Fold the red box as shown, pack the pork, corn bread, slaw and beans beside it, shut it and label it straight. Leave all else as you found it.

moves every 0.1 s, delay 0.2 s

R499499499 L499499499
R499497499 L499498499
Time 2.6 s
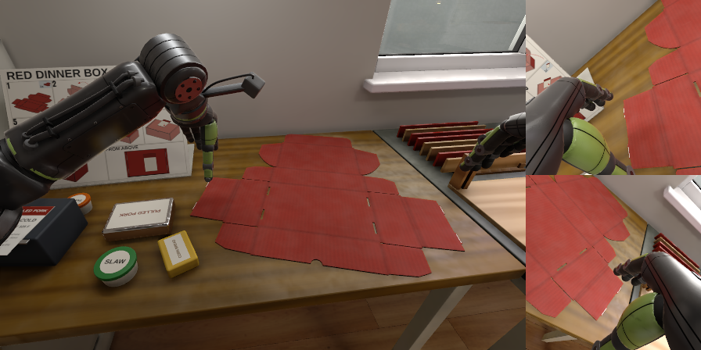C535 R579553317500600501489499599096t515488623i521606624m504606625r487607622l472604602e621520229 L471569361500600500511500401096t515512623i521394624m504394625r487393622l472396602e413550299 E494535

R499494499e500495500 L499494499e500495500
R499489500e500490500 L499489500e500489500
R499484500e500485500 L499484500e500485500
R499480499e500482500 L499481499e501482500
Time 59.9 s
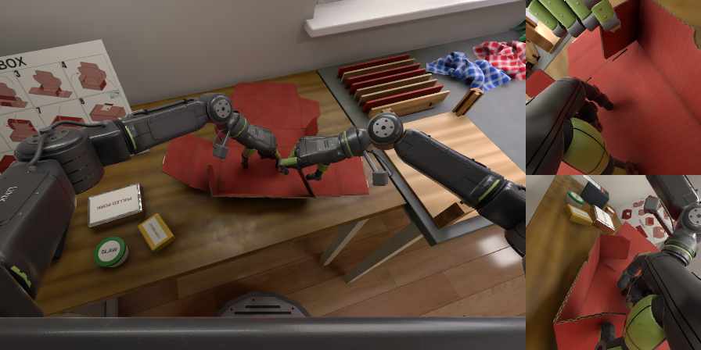C557 R522633334464593502407464503029t516517607i516578608m506544574r490540566l479539560e609590276 L497649352500600500400500501051t516499625i515409625m506457573r490460564l479461559e422580306 E500557

R525469502499502498500
R530478510499501494500
R538495517499501490500
R542504520498502489500
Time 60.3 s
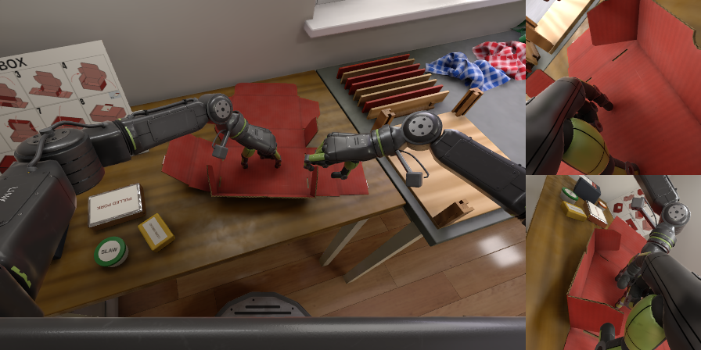C557 R536625334466594503406466508030t516516607i516578608m506544574r490540566l479539560e616583272 L497649352500600500400500501051t516499625i515409625m506457573r490460564l479461559e421581306 E500557

R542508521498502489500
R541510521499502488500e499491509
R537513519499502489500e498492510
R527525514499501492500
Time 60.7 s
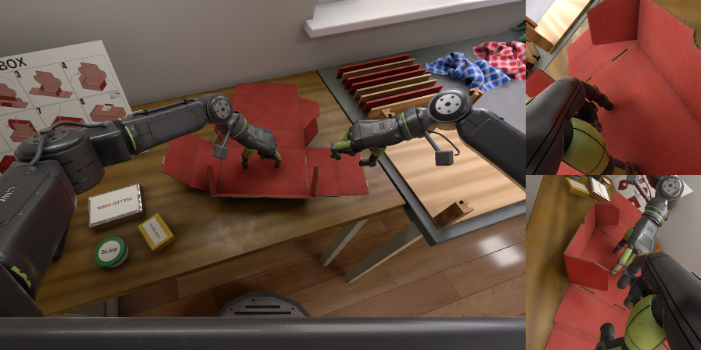C557 R555628342482598502402482511030t516516607i516578608m506544574r490540566l479539560e617579275 L497649352500600500400500501051t516499625i515409625m506457573r490460564l479461559e421580306 E500557

R514538508500500495500
R505546503500500497500
R500545501
R499534500
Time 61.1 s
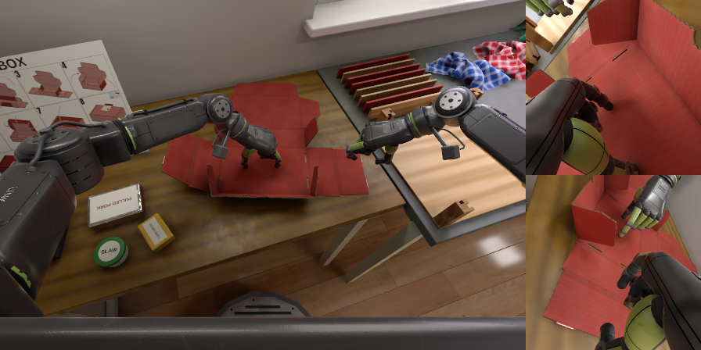C557 R565641347492600501401492512030t516516607i516578608m506544574r490540566l479539560e613583278 L497649352500600500400500501051t516499625i515409625m506457573r490460564l479461559e421580306 E500557

R499520500
R499508500
R499505499
hold
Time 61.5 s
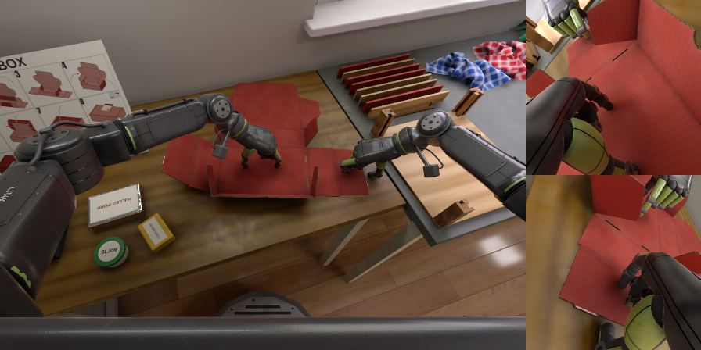C557 R565653348493600501401493513030t517516607i516578608m506544574r490540566l479539560e610587278 L497649352500600500400500501051t516499625i515409625m506457573r490460564l479461559e422580306 E500557

Rt499499500
R498505499
R495503500
R491501501
R488501501t499499500
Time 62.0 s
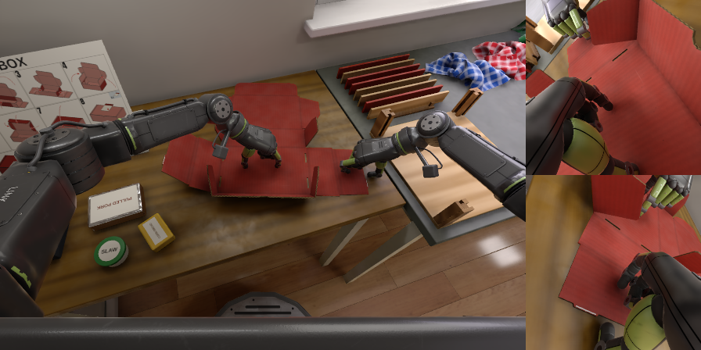C557 R565653348494600502401493513030t516516607i516578608m506544574r490540566l479539560e610587279 L497649353500600501400500501051t516499625i514409625m506457573r490460564l479461559e422580306 E500557

R489500500500499502500
R493498500501499507500t499500500
R495495500501500512500
R496492500501500515500
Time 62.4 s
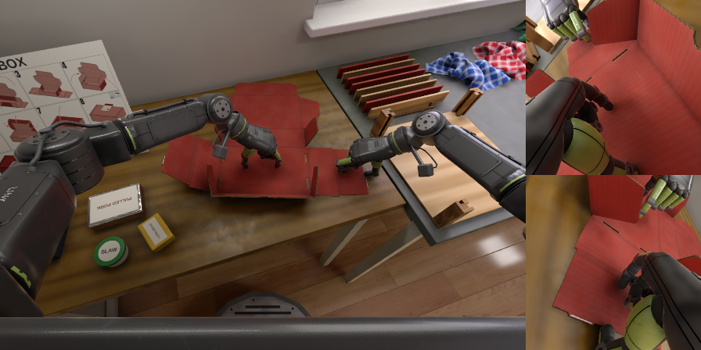C557 R562652348492600502401492512032t516514607i516578608m506544574r490540566l479539560e609588279 L497649352500600500400500501051t516499625i515409625m506457573r490460564l479461559e421580306 E500557

R495488500502500514500t500503499
R493485500501500510500t500504499
R491482500500500507500t500505498e503496499
R486479500
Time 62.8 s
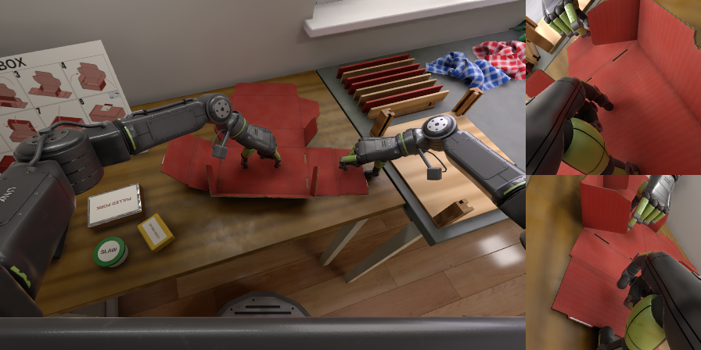C557 R562649348474596504404474512033t515513608i516578608m506544574r490540566l479539560e609590276 L497649352500600500400500501052t516500625i515410625m506457573r490460564l479461559e421580306 E500557

R482479500t501506498
R479480500500499501500t500506498
R479483500t500506498
R483491499
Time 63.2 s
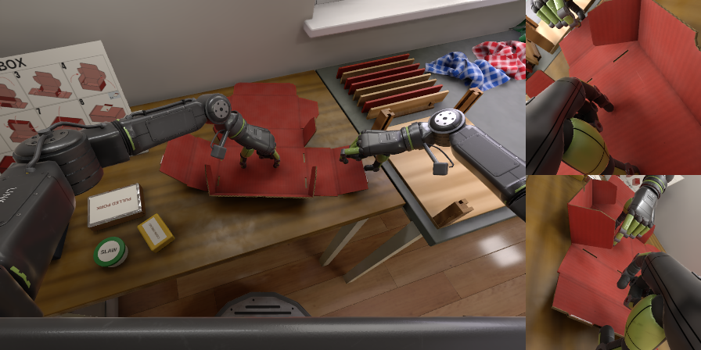C557 R558641348471595504405470512032t516514607i516578608m506544574r490540566l479539560e611587276 L496649353501600501400501500053t516502625i515412626m506457573r490460564l479461559e420581306 E500557

hold
hold
hold
Rt500499500
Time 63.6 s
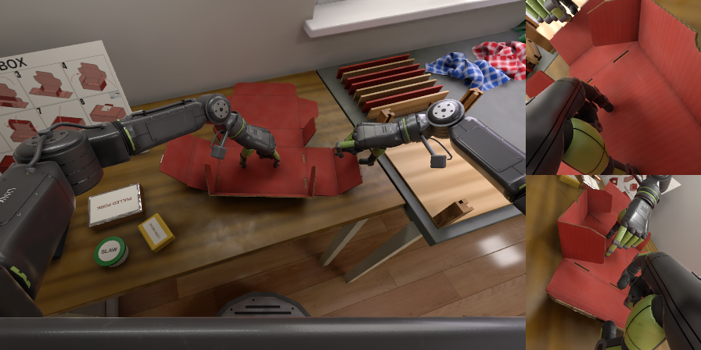C557 R555636348470595504405470512027t516519606i516578608m506544574r490540566l479539560e612586277 L496649353501600501400501500053t515502625i514412625m506457573r490460564l479461559e421581306 E500557

hold
R498506500t500498501
R502509500499500499500
R510515500t499498501
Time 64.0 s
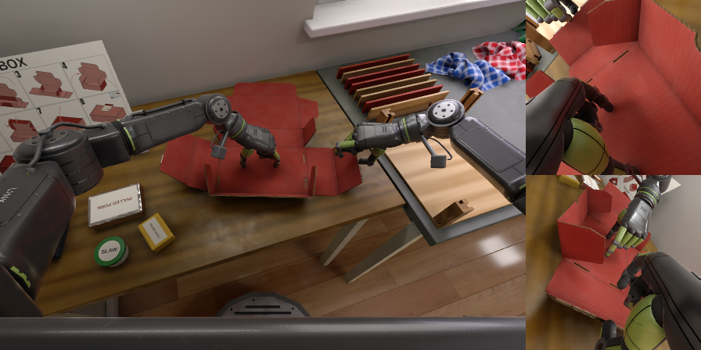C557 R555636348470595505405470512027t516519606i516578608m506544574r490540566l479539560e612586277 L496649353501600501400501500053t515502625i514412625m506457573r490460564l479461559e421581306 E500557

R517521500500499499500t499499500
R516526500500499498500
R511527499499500498500
R500519499
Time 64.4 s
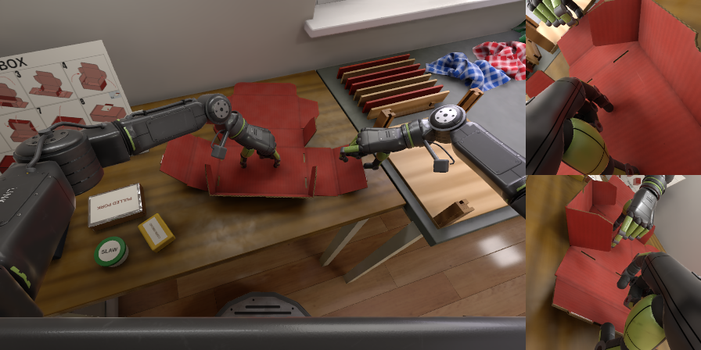C557 R562645348473596504404473512029t516517607i516578608m506544574r490540566l479539560e610588276 L497649352500600501400500500053t515502625i515411625m506457573r490460564l479461559e421581306 E500557

R489507500500500499500
R484499501e499499503
R482496500e500498503
R485488500500500499500
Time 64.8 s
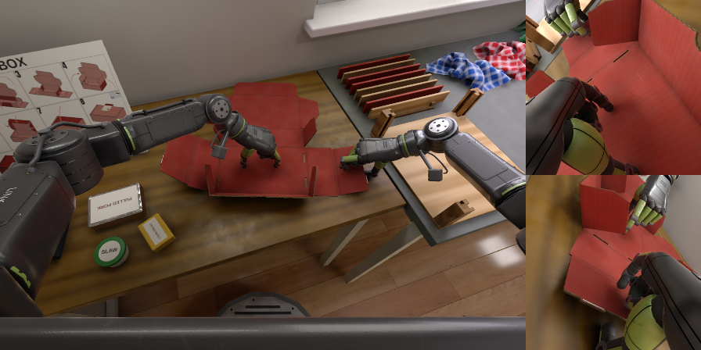C557 R560651348474597503404474512029t516517607i516578608m506544574r490540566l479539560e608590277 L497649352501600501400501500053t515502625i515411625m506457573r490460564l479461559e421581306 E500557

R488479500
R488470501500500499500
R485464501
R479461501
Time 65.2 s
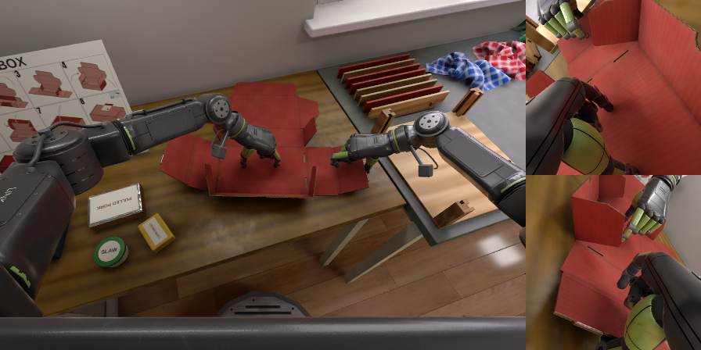C557 R554644348475597503404475512030t516516607i516578608m506544574r490540566l479539560e610587278 L497649353500600501400500500053t516502625i515411625m506457573r490460564l479461559e421581306 E500557

R474462501
R469467501t501500500e498489510
R464472501500500500500
R459478501
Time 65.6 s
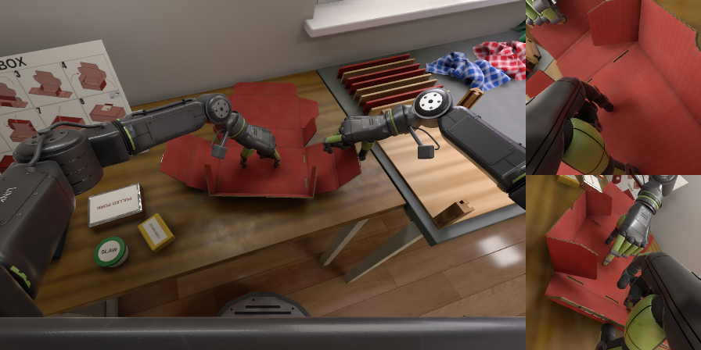C557 R544628349476597503404476512030t516516607i516578608m506544574r490540566l479539560e610583281 L497649353500600501400500500053t516502625i515411625m506457573r490460564l479461559e421581306 E500557

R455483500
R453490501
R455497501
R486500500t499500500
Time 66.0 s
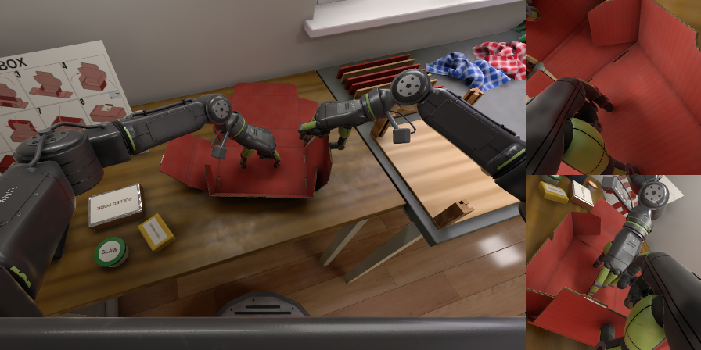C557 R526620349476597503404476512030t517516607i516578608m506544574r490540566l479539560e604583289 L497649352501600500400500500053t516502625i515411625m506457573r490460564l479461559e421581306 E500557

R526500499e515494490
R549505498
R551512498
R547521499
